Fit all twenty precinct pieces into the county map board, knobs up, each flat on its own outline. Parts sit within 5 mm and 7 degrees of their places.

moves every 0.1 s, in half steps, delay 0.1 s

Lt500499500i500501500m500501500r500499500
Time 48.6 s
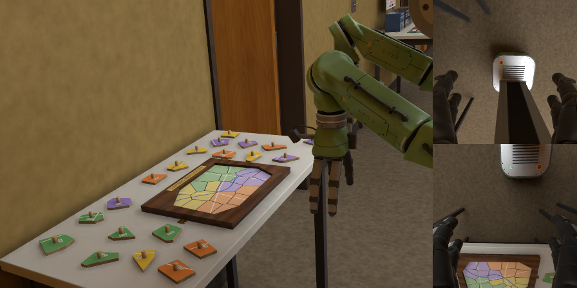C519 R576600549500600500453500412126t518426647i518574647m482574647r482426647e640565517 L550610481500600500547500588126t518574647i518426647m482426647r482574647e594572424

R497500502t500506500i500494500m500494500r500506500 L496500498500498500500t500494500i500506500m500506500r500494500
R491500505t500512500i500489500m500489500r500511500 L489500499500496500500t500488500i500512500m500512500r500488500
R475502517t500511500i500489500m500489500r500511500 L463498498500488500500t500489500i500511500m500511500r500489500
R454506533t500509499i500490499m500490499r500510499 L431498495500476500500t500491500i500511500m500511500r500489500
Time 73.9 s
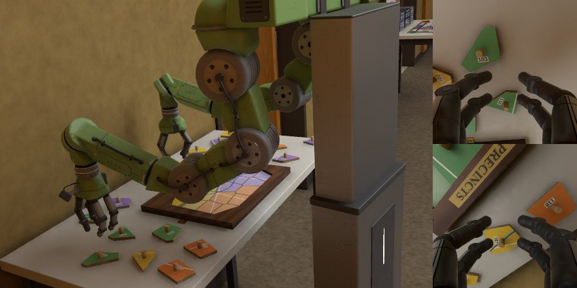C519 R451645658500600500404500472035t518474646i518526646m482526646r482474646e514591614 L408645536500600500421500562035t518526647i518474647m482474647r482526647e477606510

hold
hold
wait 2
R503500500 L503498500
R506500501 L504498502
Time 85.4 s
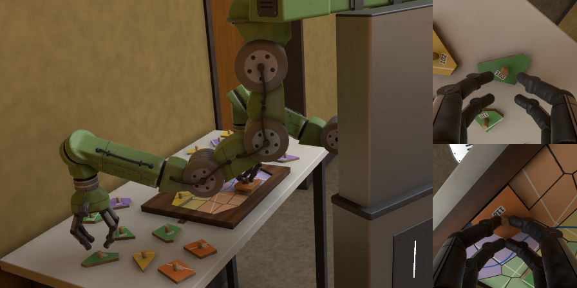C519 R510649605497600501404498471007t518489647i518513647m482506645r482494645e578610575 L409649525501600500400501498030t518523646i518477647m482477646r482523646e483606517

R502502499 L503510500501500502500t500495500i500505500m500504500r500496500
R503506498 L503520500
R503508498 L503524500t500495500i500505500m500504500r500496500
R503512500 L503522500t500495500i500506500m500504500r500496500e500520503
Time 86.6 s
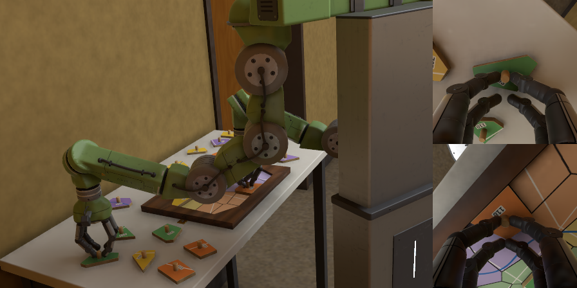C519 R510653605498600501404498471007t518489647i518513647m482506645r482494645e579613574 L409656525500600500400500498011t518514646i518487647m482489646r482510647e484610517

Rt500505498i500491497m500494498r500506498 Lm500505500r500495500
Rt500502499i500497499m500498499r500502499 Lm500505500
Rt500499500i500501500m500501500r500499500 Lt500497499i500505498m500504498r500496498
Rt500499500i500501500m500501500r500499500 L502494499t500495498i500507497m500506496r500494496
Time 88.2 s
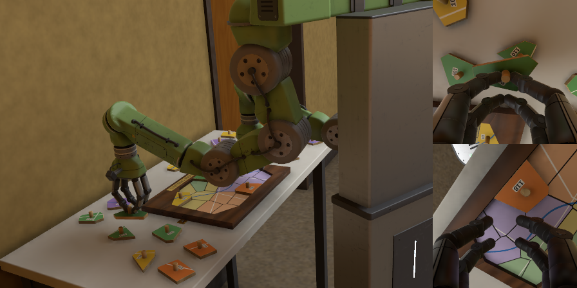C519 R519645620498600501401498483031t518477647i518523647m482523647r482477647e581608579 L432642562499600500414499551007t518513647i518489646m482494646r482505646e496604527

R556500583499520498500 L571498605502548499500
R556500583500520500500 L581496599502548499500
R558498582502520499500 L589498593502548499500
R558498582502518499500 L589500585502546499500
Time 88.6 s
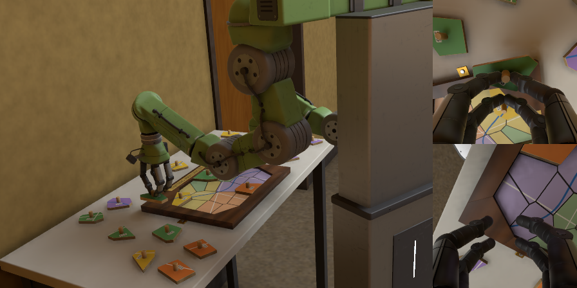C519 R531645639499600500400499498031t518477647i518523647m482523647r482477647e583607586 L449642584499600499438500579007t518513647i518489646m482494646r482505646e501603533

R558498582502518499500e503500523 L586498582502546499500e521478524
R556498583502520499500 L583498588502548499500
R555498581500520497500 L575500591502548499500
R554502577500518497500 L567506590502544499500
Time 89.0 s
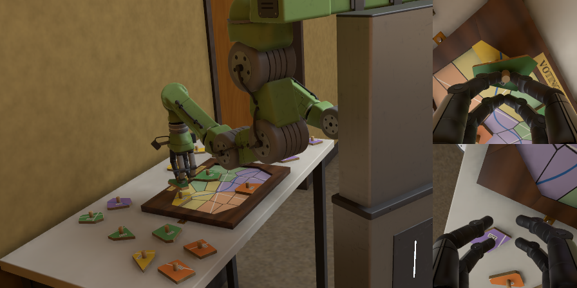C519 R543645657499600499401500513031t518477647i518523647m482523647r482477647e584606596 L466642604500600499470501595007t518513647i518489646m482494646r482505646e504600541

R548506569502516499500 L558510582502538499500
R535512549503512500500 L542520558504528499500
R521516527503508500500 L527528535504518499500
R510514510 L514526515503510500500
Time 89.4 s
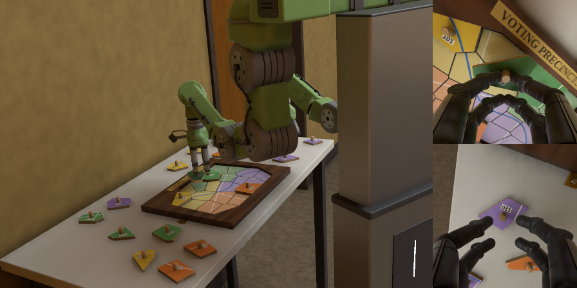C519 R551648670500600499402500522031t518477647i518523647m482523647r482477647e585605603 L476646618500600499492501600007t518513647i518489646m482494646r482505646e505600549

R503510500 L504520502
L499510498
hold
hold
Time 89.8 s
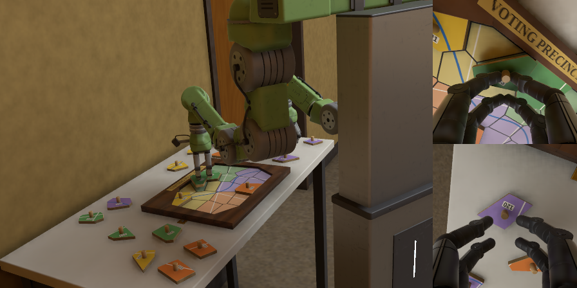C519 R551649670500600500403500522031t518477647i518523647m482523647r482477647e585606603 L476649619500600500494500600007t518513647i518489646m482494646r482505646e506602549

L500500497
R500500497t500503500i500496500m500497500r500503500 L500500497502500499500
R500510497t500505500i500494500m500495500r500505500 L500500497503498498500
R500520497t500505500i500494500m500495500r500505500 L499500496506496498500
R502524499t500505500i500494500m500495500r500505500 L499500496506498498500
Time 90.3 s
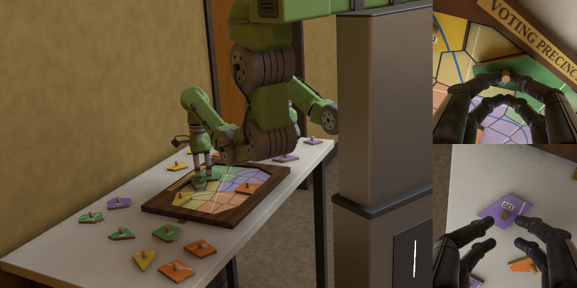C519 R551651670500600500403500522023t518480647i518519647m482519647r482481647e585607603 L476650619501600502492498600007t518513647i518489646m482494646r482505646e506603547

R502522499t500505500i500494500m500495500r500505500 L500502497
R500516497t500505500i500494500m500495500r500505500 L502508499
R500508497t500505500i500494500m500495500r500505500 L502512499
R500502497500500500500t500505500i500494500m500495500r500505500 L502512499
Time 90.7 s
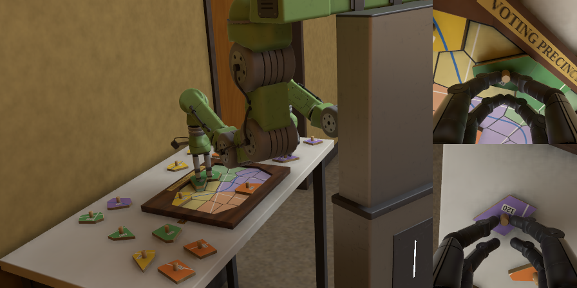C519 R551656670500600500403500522011t518486647i518513647m482514647r482486647e586609602 L476651619502600504492497600007t518513647i518489646m482494646r482505646e506604547

Rt500500499i500499499m500495500r500505500 L500508500
R502500499t500500499m500495500r500506500 L500504500
R502500499m500494500r500506500
Rt500503499i500495498m500497498r500503498
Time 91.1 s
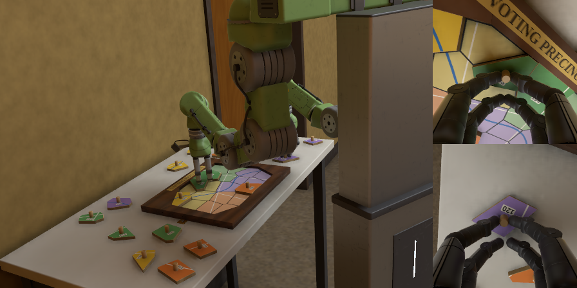C519 R551656670500600500403500523010t518486647i518513647m482508647r482492647e586609602 L476653619501600504492497600008t518513647i518489646m482494646r482505646e506604547

Rt500507498i500490497m500493496r500506496
Rt500508497i500487495m500492495r500508495 Lt500495498i500507498m500507497r500493497
Ri500488496 Lt500498499i500502499m500502499r500498499
Lt500501500i500499500m500499500r500501500
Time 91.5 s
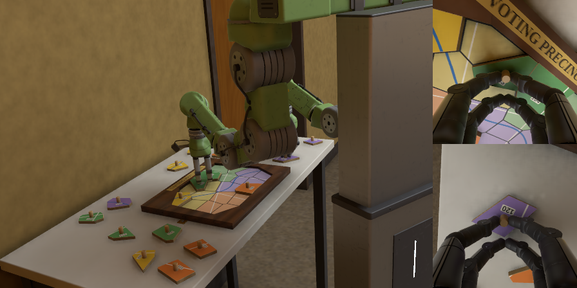C519 R551656670500600500403500523008t518487647i518511647m482506645r482494645e586609602 L476653619501600504492496600008t518513647i518489646m482494646r482506646e506604547

R500494497i500489496 Lt500501500i500499500m500499500r500501500
R500484497 Lt500502500i500498500m500498500r500502500
R500464497 Lt500502500i500497500m500498500r500502500
R499448496500498500500 Lt500505500i500494500m500493500r500507500
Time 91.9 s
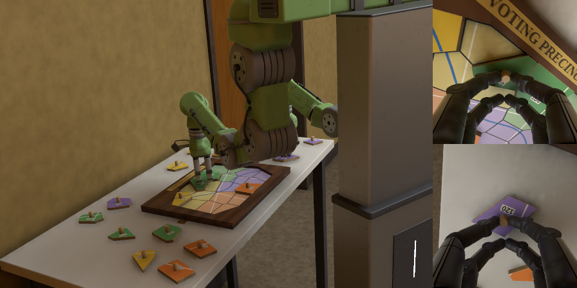C519 R551653670500600500403500522008t518487647i518511647m482506645r482494645e585607603 L476653619501600504492496600012t518515647i518487646m482491646r482508646e506604547

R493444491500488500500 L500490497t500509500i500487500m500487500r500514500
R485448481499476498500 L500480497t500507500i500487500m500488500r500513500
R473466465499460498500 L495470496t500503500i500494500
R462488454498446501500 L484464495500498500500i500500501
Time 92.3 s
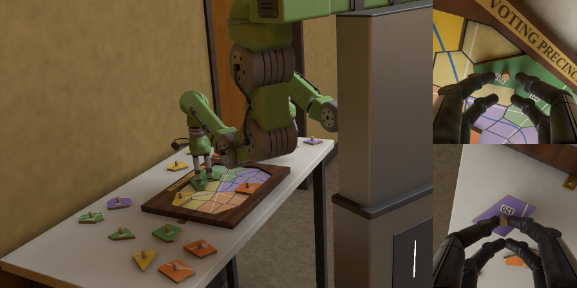C519 R549642667500600500400500509008t518487647i518511647m482506645r482494645e584603601 L476650619501600504492496600032t518523647i518475646m482480646r482520646e505603547

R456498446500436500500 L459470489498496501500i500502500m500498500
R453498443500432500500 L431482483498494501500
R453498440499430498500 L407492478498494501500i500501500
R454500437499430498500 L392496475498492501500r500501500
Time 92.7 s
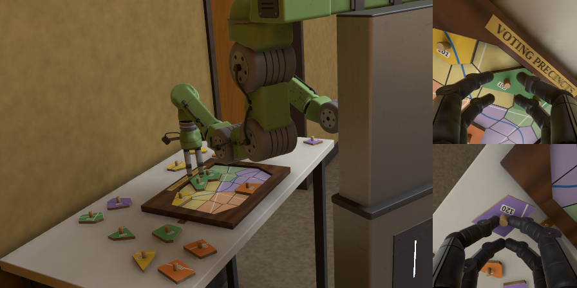C519 R539642655500600500408500461008t518487647i518511647m482506645r482494645e582602594 L464645616501600503489497599030t518523647i518477646m482477646r482522646e499599549

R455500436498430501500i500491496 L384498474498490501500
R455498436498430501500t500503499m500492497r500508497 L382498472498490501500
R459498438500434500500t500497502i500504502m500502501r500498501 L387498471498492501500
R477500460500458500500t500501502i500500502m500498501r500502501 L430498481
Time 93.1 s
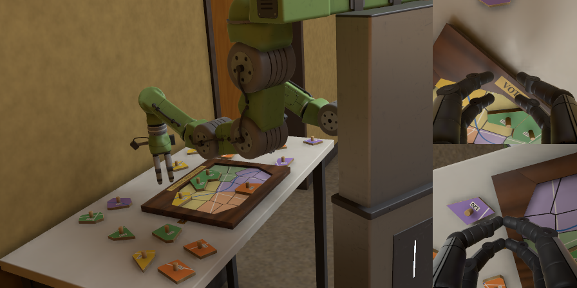C519 R529642641500600500441500419000t518491645i518504644m482506646r482494646e581602587 L439645610501600501482499598030t518523647i518477647m482477646r482523646e486594552

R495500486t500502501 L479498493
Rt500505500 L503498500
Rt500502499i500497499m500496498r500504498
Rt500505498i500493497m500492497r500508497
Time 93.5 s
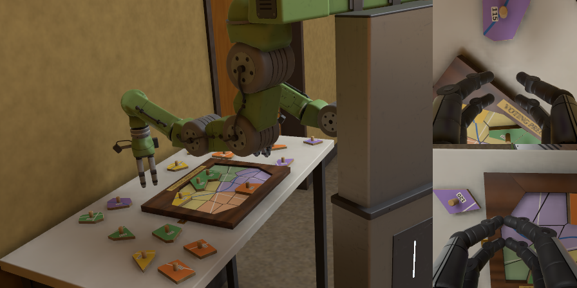C519 R527642638500600500451500413000t518493647i518506647m482507647r482493647e581602586 L432645608501600501481499598030t518523647i518477647m482477646r482523646e484594552

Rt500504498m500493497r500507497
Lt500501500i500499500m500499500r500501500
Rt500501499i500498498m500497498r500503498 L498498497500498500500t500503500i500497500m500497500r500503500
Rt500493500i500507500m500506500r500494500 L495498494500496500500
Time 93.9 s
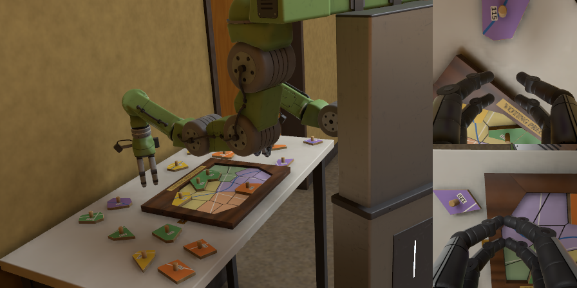C519 R527642638500600500451500413000t518493647i518505647m482506647r482494647e581602586 L432645608501600501481499598031t518524647i518477647m482477646r482524646e484594552

Rt500486500i500516500m500515500r500485500 L481498485500490500500
Rt500486500i500517501m500516500r500484500 L463496475500480500500
R504498502500496500500 L445496464500470500500
R508498507500490500500 L430498455498464501500
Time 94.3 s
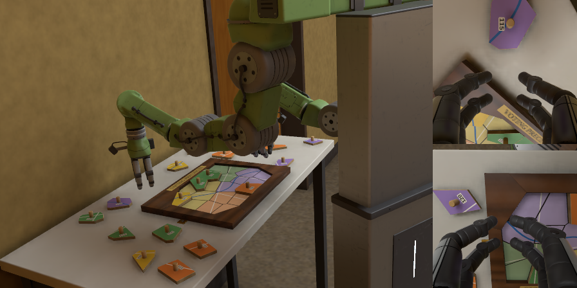C519 R527642638500600500452500413025t518479646i518520647m482520647r482480647e581601586 L426645604501600501470499595036t518526647i518474647m482474646r482526646e480593550

R520498520500472500500m500502500 L423498453498462501500
R537500537500452500500 L422498452498460501500
R550502552500438500500 L422498452498460501500
R557508557500428500500 L422496452500460503500
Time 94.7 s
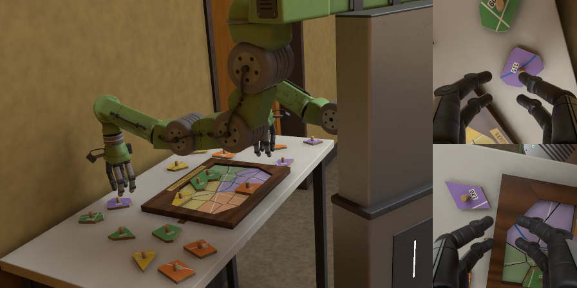C519 R533642644500600500477500403030t518477646i518523647m482523647r482477647e583599589 L409645594501600500443500582036t518526647i518474647m482474646r482526646e469590548

R550514548500438500500 L433496456500464503500
R536522533502456499500 L443496463500470503500
R521524517503476500500 L462496474500480503500
R509520505 L481498485501490502500
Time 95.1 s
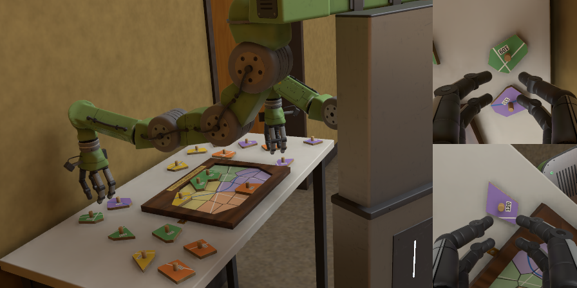C519 R541646654500600500517500402030t518477646i518523647m482523647r482477647e585599592 L394645585500600500424500565036t518526647i518474647m482474646r482526646e461586546

R504512499 L495498494501496502500
R504504499500500500500
L503496500
R502498499
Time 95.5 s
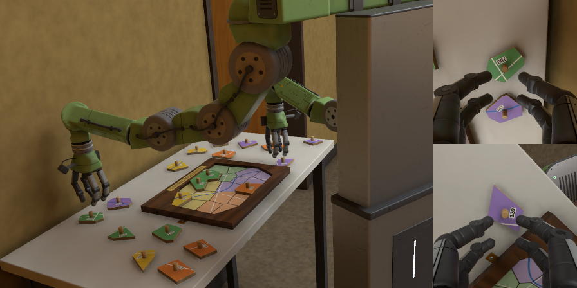C519 R542648654500600500519500402030t518477646i518523647m482523647r482477647e585600592 L393645584500600500422500563036t518526647i518474647m482474646r482526646e461585546

hold
hold
hold
L504496499
hold
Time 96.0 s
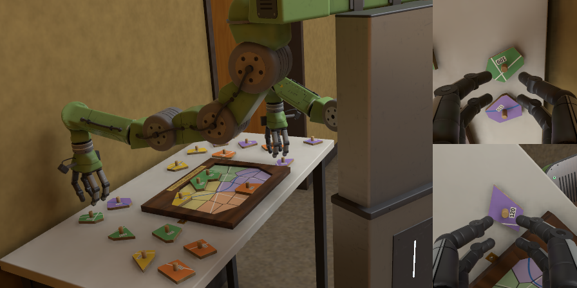C519 R542648654500600500519500402030t518477646i518523647m482523647r482477647e585600592 L393645584500600500422500563036t518526647i518474647m482474646r482526646e461585546

hold
R502512499i500498500m500499500r500501500
R503526498t500504500i500494500m500495500r500505500 L503498498
R503530498
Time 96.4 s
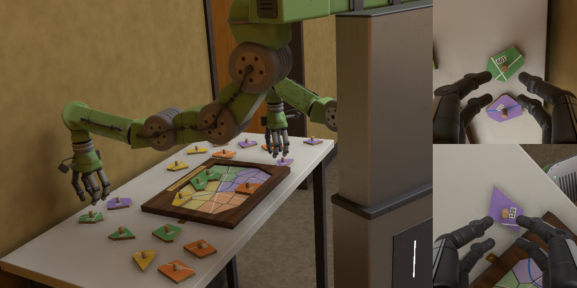C519 R542650654500600500519500402029t518477646i518522647m482522647r482477647e586601591 L393645584500600500422500563036t518526647i518474647m482474646r482526646e461585546

R503530498t500504500i500494500m500495500r500505500
R502520499t500504500i500494499m500495500r500505500
R503508500t500504500i500494499m500495500r500505500
Rt500504500i500494500m500495500r500505500
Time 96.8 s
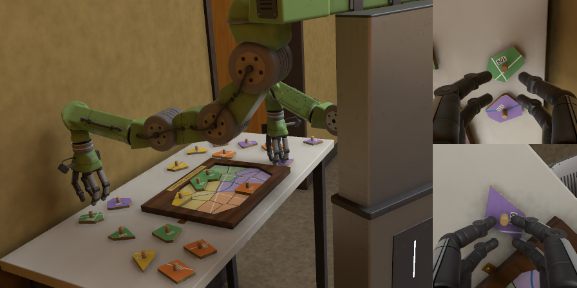C519 R542656654500600500519500402016t518483646i518515647m482516647r482484647e586604591 L393645584500600500422500563036t518526647i518474647m482474646r482526646e461586546

R503500498t500504500m500495500r500505500
Rt500504500i500495500m500495500r500505500
Rt500499500i500500499m500495500r500505500
Rm500495500r500505500
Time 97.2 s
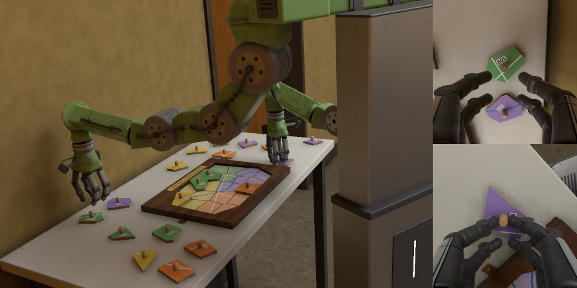C519 R542656654500600500519500402009t518486647i518511647m482510647r482489647e586604591 L393645584500600500422500563036t518526647i518474647m482474646r482526646e461586546

Rm500495500r500505500
Rt500504499i500495499m500497498r500503498 Lt500497500i500503500m500502500r500498500
Rt500508498i500490497m500493496r500507496 Lt500497499i500504499m500503499r500497499
Rt500508497i500489496m500492495r500508495 Lt500493498i500509497m500509498r500491498
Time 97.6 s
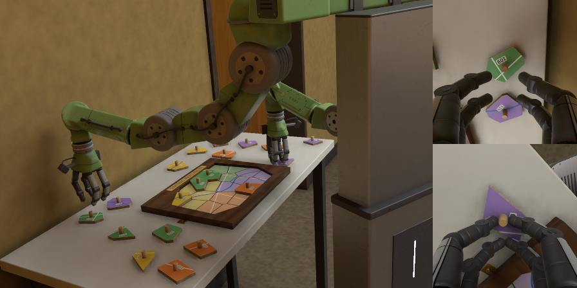C519 R542656654500600500519500402009t518486646i518511646m482507646r482493646e586604591 L393645584500600500422500563033t518524647i518475647m482475646r482525646e461586546

Ri500489496m500492496r500508496 Lt500499500i500501500m500500501r500500501
Lt500497500i500504500m500503500r500497500
R503494500 Lt500502501i500497501m500498501r500502501
R502486499 L504498499
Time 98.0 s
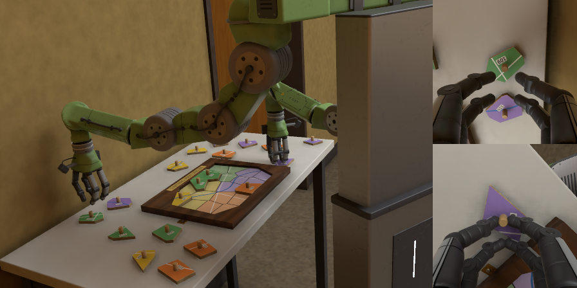C519 R542656654500600500519500402007t518486646i518510646m482506645r482494645e586604591 L393645584500600500422500563024t518521646i518480646m482479646r482521646e461586546

R502466499 L504500499i500497501
R501448494500496500500 L504504499
R493442485500486500500 L503510498
R485448471500474500500 L503516498
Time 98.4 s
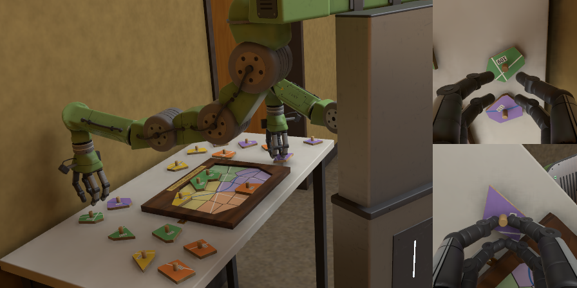C519 R541647653500600500521500402007t518486646i518510646m482506645r482494645e586599591 L393646584500600500422500563029t518522647i518477647m482478646r482522646e461586546

R472468448499456498500 L502516499
R461486429499440498500 L503512500500500500500
R455496419500430500500
R454500417500424500500
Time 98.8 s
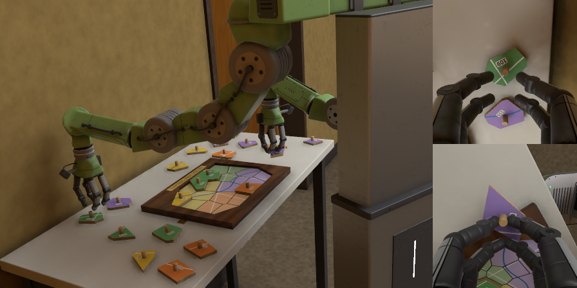C519 R534642640500600501556500417007t518486646i518510646m482506645r482494645e585597584 L393649584500600500422500563029t518522647i518477647m482478646r482522646e461587546

R459506421498426501500
R462512428497436500500
R474522450497454500500
R486528468498470501500
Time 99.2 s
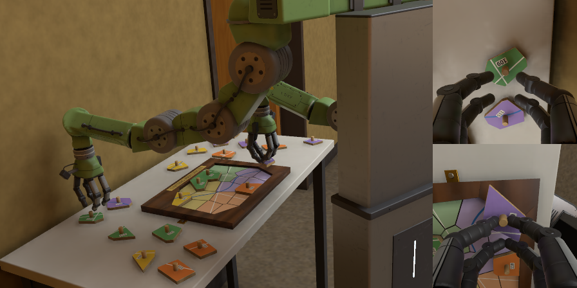C519 R525644624501600500590500456007t518486646i518510646m482506645r482494645e585597578 L393649584500600500422500563029t518522647i518477647m482478646r482522646e461587546

R495528484500486503500
R501520494
R502510499500500500500
R503502500500500500500 L503498498
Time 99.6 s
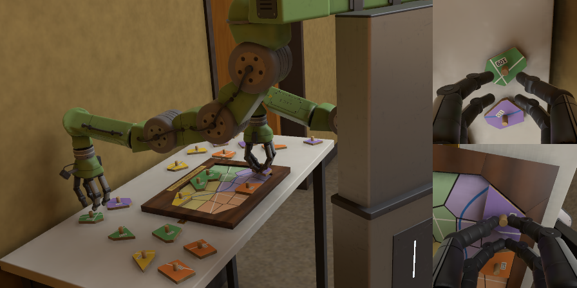C519 R524649621500600500594500465007t518486646i518510646m482506645r482494645e586600577 L393649584500600500422500563029t518522647i518477647m482478646r482522646e461587546

hold
hold
R503502498500498500500 L503508498t500497500i500503500m500502500r500498500
R505504496500496500500 L504520499t500495500i500505500m500504500r500495500
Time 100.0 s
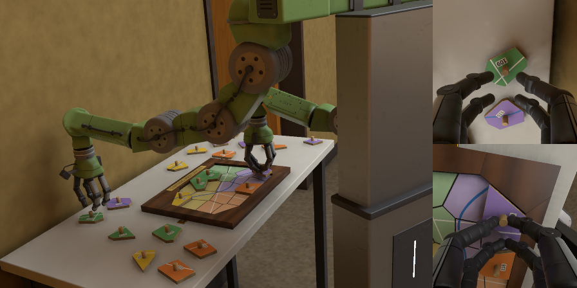C519 R524649621500600500594500465007t518486646i518510646m482506645r482494645e586600577 L393650584500600500422500563029t518522647i518477647m482478646r482522646e461587546

R505508496 L503524500t500495500i500506500m500504500
R503512498 L503520500t500495500i500506500m500504500r500495500
R503512498 L504514499t500495500i500506500m500504500r500495500
R504510499 L503506498t500495500i500506500m500504500r500495500
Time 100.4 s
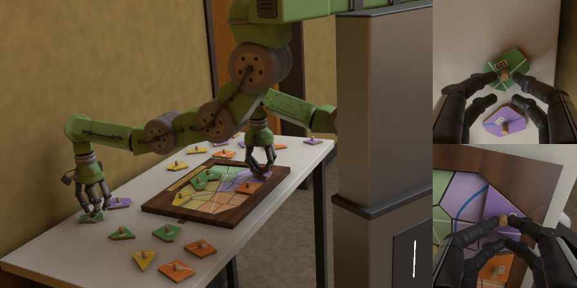C519 R524652620500600500594500466007t518486646i518510646m482506645r482494645e586601576 L393655584500600500422500563016t518516647i518484647m482482646r482517646e461588546

Lt500495500i500506500m500504500r500495500
Lt500497500i500503500m500505500r500495500
Lt500500499i500501499r500495500
L503500500m500505500r500495500
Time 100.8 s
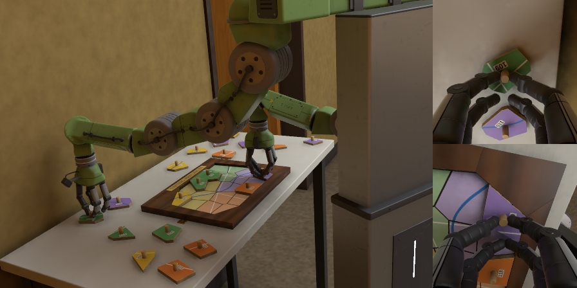C519 R524653621500600500594500466007t518486646i518510646m482506645r482494645e586601576 L393655584500600500422500563010t518513647i518487648m482487646r482511647e461589546

Lm500505500r500495500
Lm500505500r500495500
Rt500505499i500492497m500494498r500506498 Lt500501500m500505500
Rt500502499i500497499m500498499r500502499 Lt500498499i500504498m500503498r500497498
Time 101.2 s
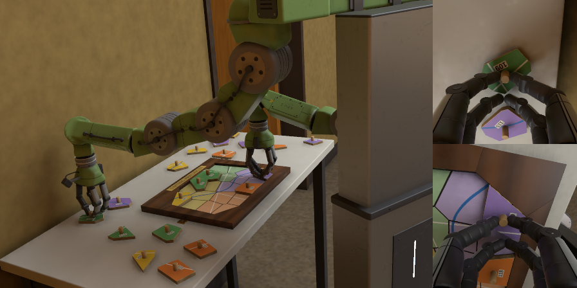C519 R524653621500600500594500466007t518486646i518510646m482506645r482494645e586601576 L393656584500600500422500563011t518513646i518487647m482492647r482506647e461589546

Rt500499500i500501500m500501500r500499500 L503496498t500494498i500509497m500507496r500492496
Ri500501500m500501500r500499500 L503492498t500493498i500510496m500509495r500490495
Rt500498500i500502500m500502500r500498500 L502484499
Rt500498500i500502500m500502500r500498500 L504466499
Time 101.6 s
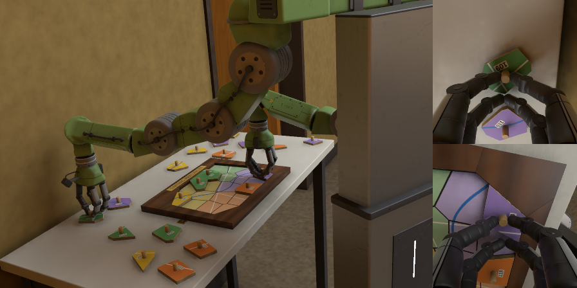C519 R524653621500600500594500466011t518485647i518511647m482507646r482492646e586601576 L393655584500600500422500563008t518513646i518488646m482493646r482505646e461588546

Rt500495500i500507500m500507500r500493500 L507446499500498500500
R503490498t500492500i500511500m500514501r500487501 L522440508500494500500
R504480499t500494500i500509500r500488501 L539446518499488498500
R506470505t500498500 L566466533499478498500
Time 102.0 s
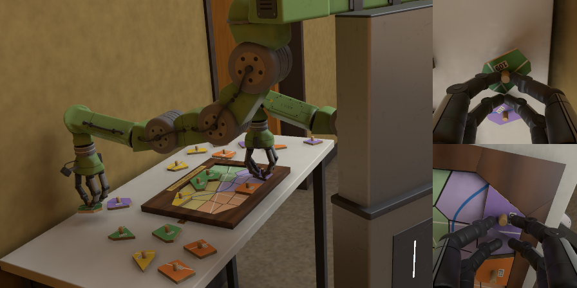C519 R524651620500600500594500466026t518478647i518519647m482517646r482483646e586600576 L396644585500600500420499560008t518513646i518488646m482493646r482505646e464587547

R513466513m500504500r500496500 L589486543499470498500
R530472535500498500500 L605496550499466498500
R548482559500496500500 L612498553499464498500
R564490579500494500500 L614500553499462498500
